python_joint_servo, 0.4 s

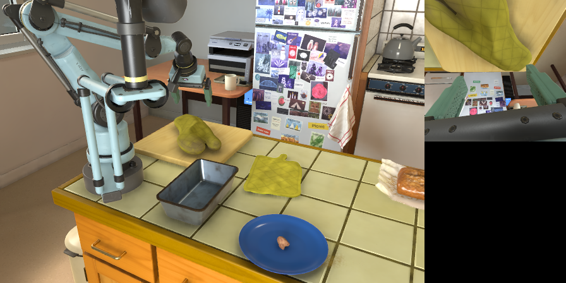R joints -11 -26 110 19 70 -46, 280 120 159, 28 37 -89, -80 60 0, 94. Camera -87 -888 517, 36 83 -43, 92 -40 -1
arm.servo_j([-0.185, -0.457, 1.920, 0.338, 1.225, -0.797])
arm.gripper.move(0.094)

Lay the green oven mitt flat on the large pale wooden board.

arm.servo_j([-0.187, -0.496, 1.801, 0.340, 1.222, -0.796])
